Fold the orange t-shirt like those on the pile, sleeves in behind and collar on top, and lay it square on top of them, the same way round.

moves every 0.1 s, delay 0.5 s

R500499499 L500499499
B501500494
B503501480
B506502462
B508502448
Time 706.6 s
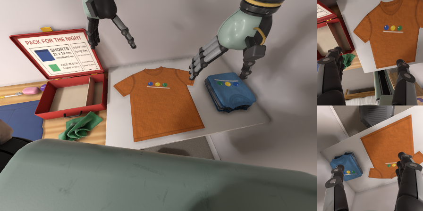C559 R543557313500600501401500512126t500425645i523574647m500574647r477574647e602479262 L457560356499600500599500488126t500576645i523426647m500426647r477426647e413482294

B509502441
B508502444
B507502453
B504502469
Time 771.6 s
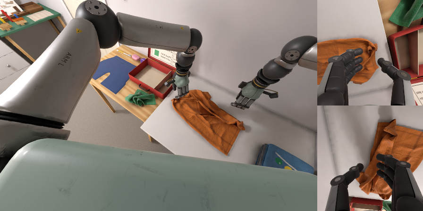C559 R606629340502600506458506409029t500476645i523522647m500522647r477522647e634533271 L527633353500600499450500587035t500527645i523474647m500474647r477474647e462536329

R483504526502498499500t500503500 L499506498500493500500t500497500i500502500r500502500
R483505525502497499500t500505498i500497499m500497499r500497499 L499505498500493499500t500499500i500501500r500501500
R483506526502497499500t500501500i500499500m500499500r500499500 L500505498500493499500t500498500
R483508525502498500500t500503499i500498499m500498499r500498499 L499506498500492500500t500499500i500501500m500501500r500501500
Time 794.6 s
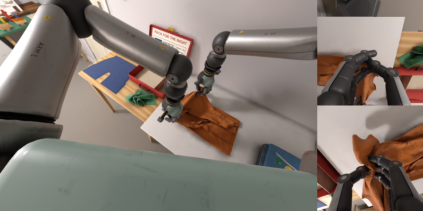C559 R564634358500600500555500417004t500493642i523505643m500515646r477508644e604531302 L515627312500600500426499567000t500498641i523506641m500485649r477506642e450527330

R511476487501505501500 L502477500502508501500
R511475487501505501500i500496498 L502477500502509501500
R511475487502505501500 L501477500502510502500
R510476487502506501500 L501477501502509502500e502477487
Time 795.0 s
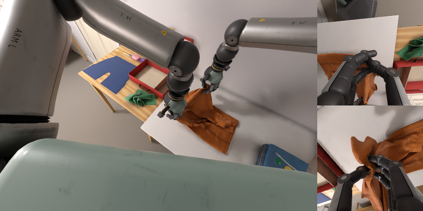C559 R569623354499600502551502414004t500493642i523505643m500515647r477507644e611525296 L516617311499600502433498574000t500498640i523506641m500485649r477506642e451515326

R509476487501506501500e510489484 L500477502502508501500e501472483
R507476488502506501500e506484484 L499477503502508501500e498476485
R504476490502505500500e504482484 L497477504502508501500
R503476491501505500500e504487486 L496476505502508501500
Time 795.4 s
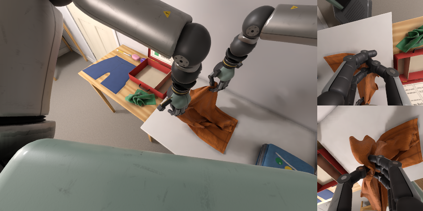C559 R574613349497600505545505411004t500493642i523504643m500515647r477507644e619521287 L518607312497600504444495583000t500498640i523506641m500485649r477506642e452508322

R502476492502506501500e505491487 L495476506502507501500
R502477491502506501500e503488486 L495477506502507501500
R502476490502505500500e501485486 L496477506502507501500t500488493
R501476490502505500500e501488487 L495477505502507501500
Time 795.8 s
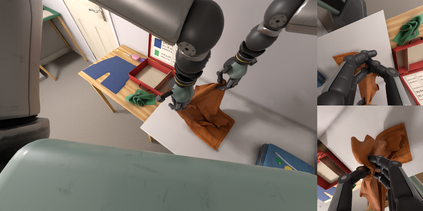C559 R578602344496600508537509407004t500493642i523504643m500515647r477507644e622515279 L518597314496600508455491589000t500498640i523506641m500485649r477506642e451498316

R500476489502506501500e502491487 L495476505503507501500e494483484
R500476490502506501500e501489485 L495476505503507501500e494479479
R499476489502506500500e499486485 L495477505502507501500e494482481
R499476488502507500500e500488486 L495477505502508501500e493486486
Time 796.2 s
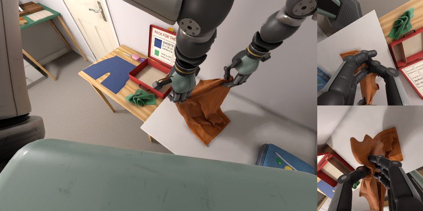C559 R579592340496599511529512405004t500493642i523504643m500515647r477507644e624510272 L516587317496599511465488593000t500498640i523506641m500485649r477506642e448492311

R499477488502506500500e501491486 L495478505503508500500e493489488
R499477489502506500500e500489485 L495477506503507500500
R498477488502507500500e498487483 L495477505503507501500
R498476487503507500500e498489484 L495477505503508501500
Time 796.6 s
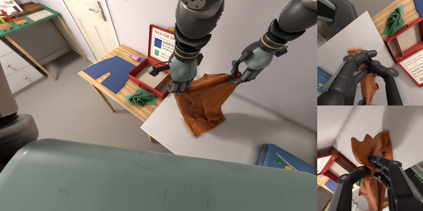C559 R580582336496599515520515403004t500493642i523504643m500515647r477507644e625504265 L515576320496599515476485596000t500498640i523506641m500485649r477506642e445483303

R497477486503506500500e500492486 L496477505503508500500
R497477487503507500500 L496477505503508500500
R497479488502507500500 L496479505503507500500
R497480489502506500500 L496481504502507500500
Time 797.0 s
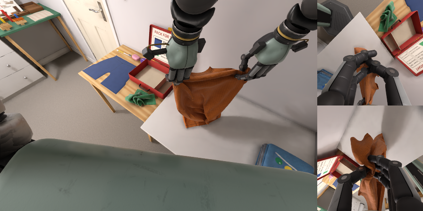C559 R580572331498598519510519402004t500493642i523504643m500515647r477507644e625500257 L513566322497598519487481597000t500498640i523506641m500485649r477506642e441479297

R497483490502505499500 L497484503502506500500
R496486491502504499500 L498487503502505500500
R497490493501503500500 L498490502502504500500
R498492496501502500500 L498493501
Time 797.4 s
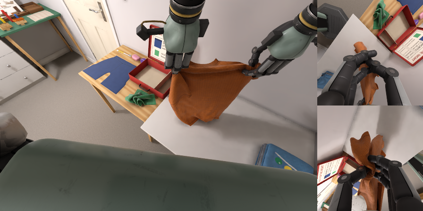C559 R579563326499597523500523403004t500493642i523504643m500515647r477507644e626497251 L512557325500597523499477597000t500498640i523506641m500485649r477506642e438475293

L498496500
hold
hold
hold
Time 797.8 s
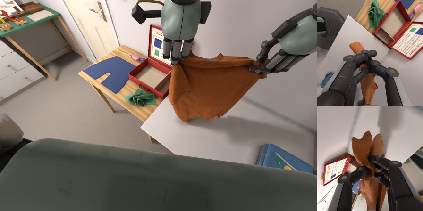C559 R579557323501597526494526404004t500493642i523504643m500515647r477507644e625496248 L512551327502597526507474596000t500498640i523506641m500485649r477506642e436474290

hold
hold
hold
hold
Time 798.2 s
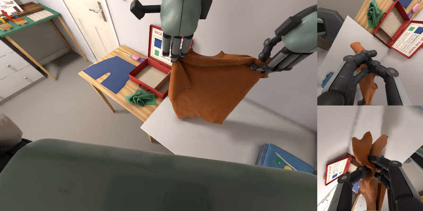C559 R579556322502597526493526404004t500493642i523504643m500515647r477507644e625495248 L511550327502597526507474596000t500498640i523506641m500485649r477506642e436473290

hold
hold
hold
hold
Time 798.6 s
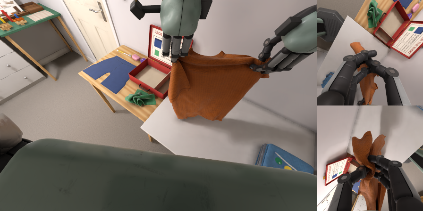C559 R579556322502597526493526404004t500493642i523504643m500515647r477507644e625495248 L511550327502597526507474596000t500498640i523506641m500485649r477506642e436473290

L499499498500501500500
hold
hold
hold
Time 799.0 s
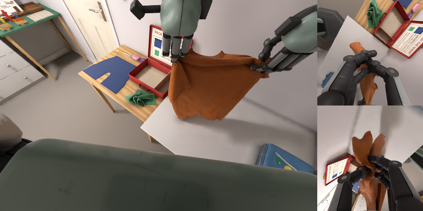C559 R579556322502597526493526404004t500493642i523504643m500515647r477507644e625495248 L511550327502597526507474596000t500498640i523506641m500485649r477506642e436473290

hold
hold
hold
hold
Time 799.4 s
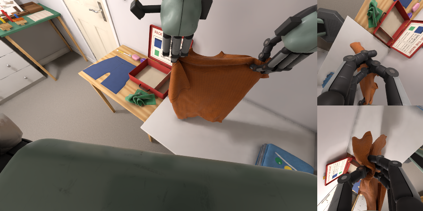C559 R579556322502597526493526404004t500493642i523504643m500515647r477507644e625495248 L511550327502597526508474596000t500498640i523506641m500485649r477506642e436473290

hold
hold
B496503495
B487509484
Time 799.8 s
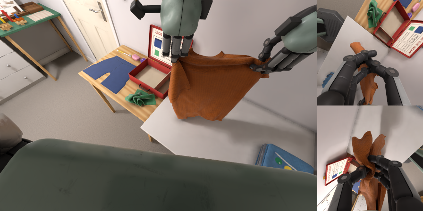C559 R579556322502597526493526404004t500493642i523504643m500515647r477507644e625495248 L511550327502597526508474596000t500498640i523506641m500485649r477506642e436473290

B477516472
B469523462
R496496493r500494498 B461529452
L496499497 B455533445
B452536441
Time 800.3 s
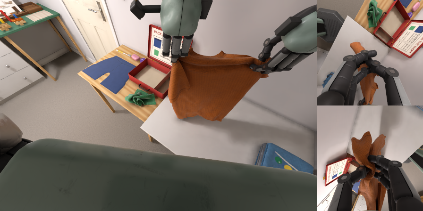C559 R578557322502597525493525404004t500493642i523504643m500515647r477506644e624495246 L511551327502597526508474596000t500498640i523506641m500485649r477506642e435473288

Rt500515492 B450538438
B449539436
B451538438
Rr500494497 Lm500523491 B454536441
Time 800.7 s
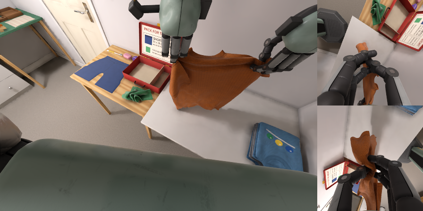C559 R578556322502596526493526404004t500494642i523503643m500515647r477506644e625495247 L511550327502596526508474596000t500498640i523506641m500485649r477506642e435473289

Ri500496499m500484494 B459532447
B466526457
B472520466
B481513477
